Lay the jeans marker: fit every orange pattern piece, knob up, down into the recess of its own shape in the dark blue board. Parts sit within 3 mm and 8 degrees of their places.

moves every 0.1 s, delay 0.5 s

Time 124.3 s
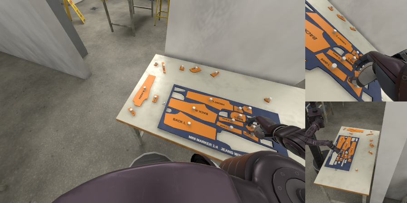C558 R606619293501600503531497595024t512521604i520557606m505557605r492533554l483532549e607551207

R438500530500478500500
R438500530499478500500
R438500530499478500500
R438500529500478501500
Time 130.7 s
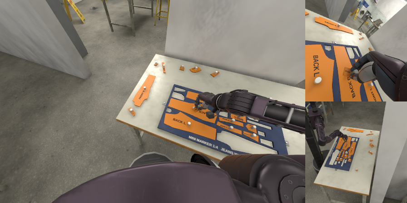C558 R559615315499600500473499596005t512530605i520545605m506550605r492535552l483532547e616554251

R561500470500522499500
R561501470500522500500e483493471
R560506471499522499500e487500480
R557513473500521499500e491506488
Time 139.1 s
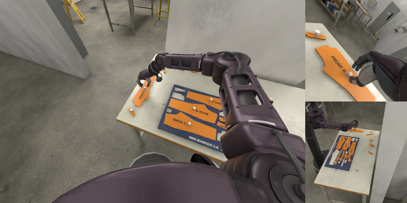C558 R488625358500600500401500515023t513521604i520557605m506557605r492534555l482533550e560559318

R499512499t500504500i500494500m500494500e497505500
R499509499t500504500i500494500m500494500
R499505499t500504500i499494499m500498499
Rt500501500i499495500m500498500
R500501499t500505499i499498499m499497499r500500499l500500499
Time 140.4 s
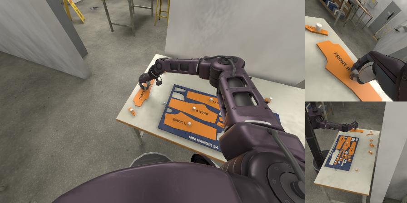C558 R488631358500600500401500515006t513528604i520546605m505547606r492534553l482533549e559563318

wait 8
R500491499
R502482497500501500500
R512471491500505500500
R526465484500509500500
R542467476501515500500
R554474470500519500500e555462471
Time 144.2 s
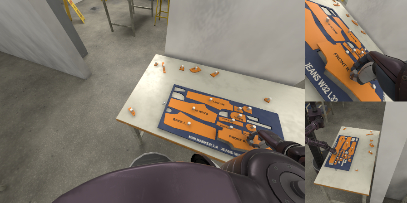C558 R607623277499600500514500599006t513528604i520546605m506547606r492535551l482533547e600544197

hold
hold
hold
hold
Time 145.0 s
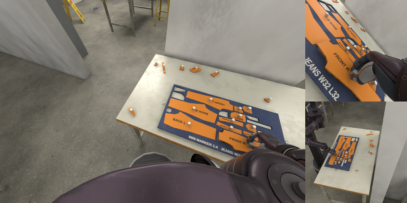C558 R608625276500600500515500599006t513528604i520546605m506547606r492535551l482533547e600545197

hold
hold
hold
hold
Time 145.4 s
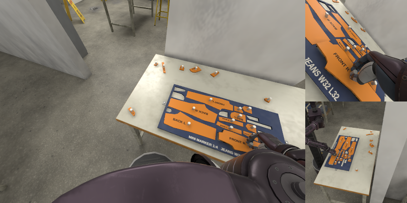C558 R608625276500600500515500599006t513528604i520546605m506547606r492535551l482533547e600545197

R499499501
hold
hold
R499502501503500498500e498504497
R499505501506500497500e495510493
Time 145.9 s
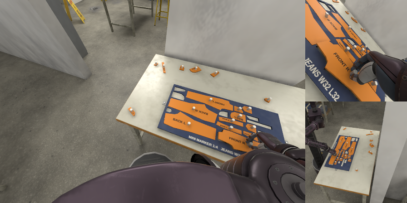C558 R607625276500600500515500599006t513528604i520546605m506547606r492535551l482533547e600546197

R498507500505500498500
R498507500
R499505501
R499503501
R499501501
hold
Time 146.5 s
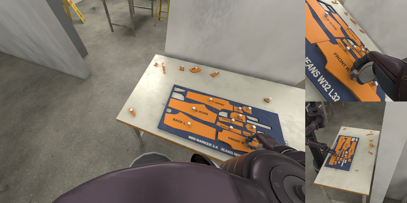C558 R608627277503600506515494599006t513528604i520546605m506547606r492535551l482533547e599548196

hold
hold
hold
Rt500502500i500499500m500499500
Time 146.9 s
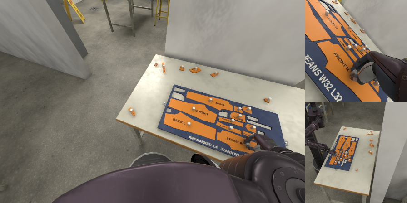C558 R608630277503600506515493599006t513528604i520546605m506547606r492535551l482533547e598551195

R499499501t501500500i500499500m500499500
R499498501t500498500i500502500m500502500
R499497501t500496500i500504500m500504500
R498491501t500492500i501511500m500511500r500500501l500500501
R496483503499498500500t500492500i500510500m500509500r500500502
R489476511499494500500t500497500i500506500
R479474522499490500500t500501500m500501500r500500502l500500501
R465482533498484500500l500500501
R454493540498479500500l500500501
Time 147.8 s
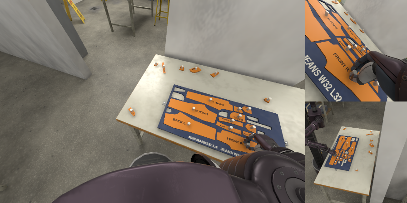C558 R608629277503600506515493599012t513525604i520549606m506550606r492535551l482533547e598550195

R448499543498477499500r500500501l500500501
R445500542499476499500l500500501
R442499539499476500500e522517561
R440499536499476500500r500499501e517516568
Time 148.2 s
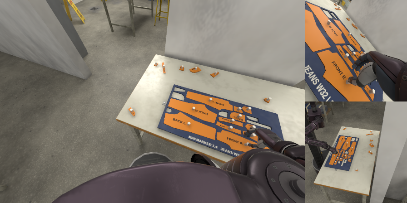C558 R603620281502600505508494600025t513520605i520557606m506558606r492534553l482533548e601542199

R438500533499476500500e511513572
R438500530499476500500e504510575
R437500527499476500500e495509577
R435500524499476501500
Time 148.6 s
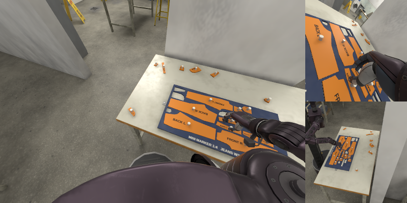C558 R583618297502600503476497597023t513522605i520557606m506557606r492534555l482533549e612546218

R434500520500476501500
R434500517500476501500
R433499514500476500500
R432499511500477500500
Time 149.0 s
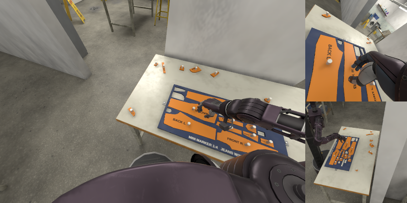C558 R558618311501600502444499583023t513522605i520557606m506557606r492534556l482533550e617552249

R430499507500476501500
R431500503499476501500
R432500500500476500500e441496546
R433502497500476500500e438496539
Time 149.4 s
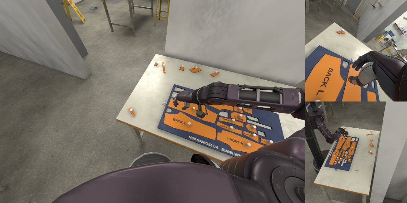C558 R530618319500600501419500558023t513522605i520557606m506557606r492534556l482533550e608554281

R436509493500478501500e440503530
R445515492500481501500
R462515493500487501500
R479511495501493501500
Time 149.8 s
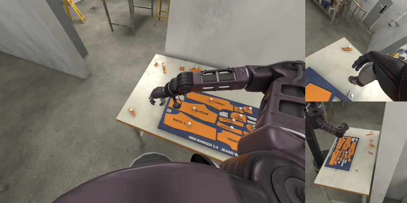C558 R502618322500600500404500527023t513522605i520557606m506557606r492534556l482533550e587555305

R492506497501497500500
hold
R500500499500500500500
R500500499
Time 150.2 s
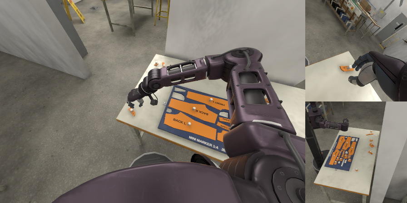C558 R477621320500600500400500496023t513522605i520557606m506557606r492534556l482533550e562556318

hold
hold
hold
hold
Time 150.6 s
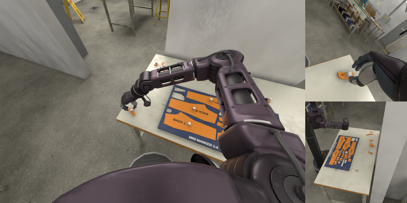C558 R471625319500600500401500489023t513522605i520557606m506557606r492534556l482533550e556559320

R500500498
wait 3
R499505499t500505500i500494500m500494500
R499510499
R499513499t500505500i500494500m500493499
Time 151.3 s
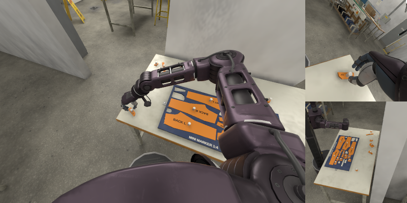C558 R471625319500600500401500489023t513522605i520557606m506557606r492534556l482533550e556559320

R499512499t500505500i500493500m500493499
R499509499t500504500i500494500m500494500
R499505499t499500500i499493500m499500500
Rt500503499i499497499m500499499
R500501499t500506498i499497498m500499499r500500498l501500499
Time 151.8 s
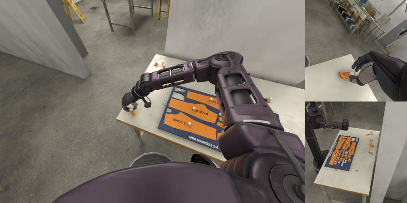C558 R471627319500600500401500489014t513526605i520552606m506552606r492534556l482533550e556561319

Rt501506498m500498499l501500498
Rt501507498i499497498m500497499r500500497
Rl500500498
Rt501505499i499496499m500496499
